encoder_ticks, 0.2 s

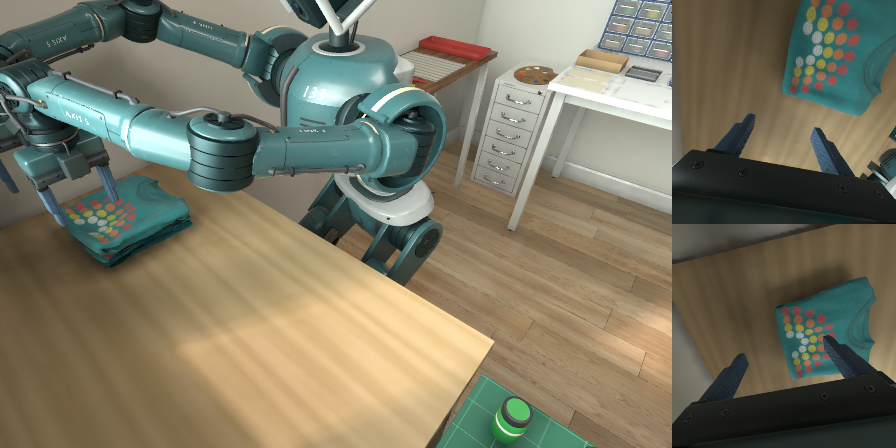R joints 117 20 -120 60 -60 87 104, 584 -176 964, 1 -2 -100, -95 -31 0, 105. L joints 104 2 -90 58 101 -98 -15, 533 -20 964, 1 0 -100, -95 -31 -1, 77. Torso joints 277. Base. Camera 479 678 1390, -42 -64 -64, -84 55 0
3379,2275,685,2729,1371,3040,3235,105,3230,2068,1029,2704,3197,938,1872,77,277,0,0,2048

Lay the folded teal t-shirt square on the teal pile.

3412,2276,695,2778,1383,3051,3279,110,3259,2140,1031,2814,3229,928,1914,110,276,0,0,2048
